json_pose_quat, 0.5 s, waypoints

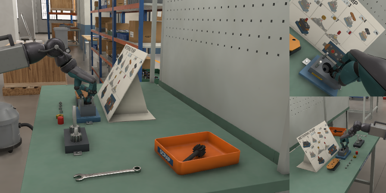R 653 329 80, 1 1 -100, 96 27 1, 2, tips 16 39 122, 24 56 121, 5 54 123, -8 28 67, -16 31 58. Base. Camera 848 -760 388, 3 96 -26, 100 -2 3
{"arm": {"position": [0.653, 0.329, 0.080], "rotation": [0.001, 0.605, 0.797, 0.004], "gripper": 0.002, "thumb": [0.016, 0.039, 0.122], "index": [0.024, 0.056, 0.121], "middle": [0.005, 0.054, 0.123], "ring": [-0.008, 0.028, 0.067], "little": [-0.016, 0.031, 0.058]}, "base": [0.000, 0.000, 0.000]}

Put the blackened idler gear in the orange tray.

{"arm": {"position": [0.653, 0.329, 0.088], "gripper": 0.000, "thumb": [0.017, 0.056, 0.113], "index": [0.022, 0.048, 0.119], "middle": [0.005, 0.045, 0.118], "ring": [-0.008, 0.029, 0.063], "little": [-0.016, 0.031, 0.057]}}
